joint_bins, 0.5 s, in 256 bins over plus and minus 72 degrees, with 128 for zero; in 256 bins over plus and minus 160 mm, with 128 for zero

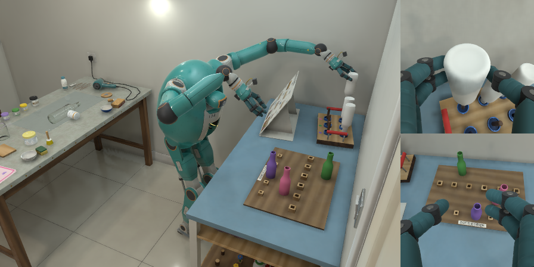R joints 84 78 -33 119 -102 78 -48, 528 -204 348, 72 27 -65, 34 -94 0, 47, tips 0 -33 145, 12 32 146, -12 31 147. L joints 106 82 -90 63 -75 34 -88, 724 496 313, 86 -3 -51, -3 -100 1, 44, tips 0 30 145, 12 -31 146, -12 -31 146. Torso joints 466. Base. Camera 1109 -1456 1037, -51 69 -51, 81 59 -1

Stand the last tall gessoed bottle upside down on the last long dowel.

128 128 128 128 128 128 128 95 128 128 128 128 128 128 128 128 128 124 129 127 131 126 123 130 59 128 128 128 128 128 128 128 128 128 128 128 128 128
